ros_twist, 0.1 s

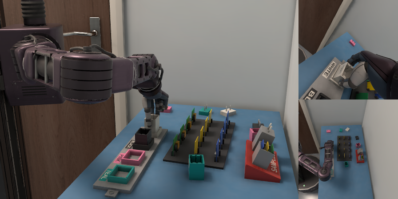R 373 -115 53, 3 -1 -100, 39 92 0, 38, tips 13 11 105, 20 62 105, 6 62 105, -8 35 47, -18 34 43. Base. Camera 263 -1033 400, 11 95 -29, 99 -12 -2

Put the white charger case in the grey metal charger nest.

twist: {linear: {x: -0.008, y: -0.002, z: -0.031}, angular: {x: 0.00, y: 0.00, z: 0.00}}
gripper: {position: 0.024}
thumb: {thumb_x: 0.000, thumb_y: 0.000, thumb_z: 0.000}
index: {index_x: 0.000, index_y: 0.000, index_z: 0.000}
middle: {middle_x: 0.000, middle_y: 0.000, middle_z: 0.000}
ring: {ring_x: 0.000, ring_y: 0.000, ring_z: 0.000}
little: {little_x: 0.000, little_y: 0.000, little_z: 0.000}
cmd_vel: {linear: {x: 0.000, y: 0.000}, angular: {z: 0.00}}
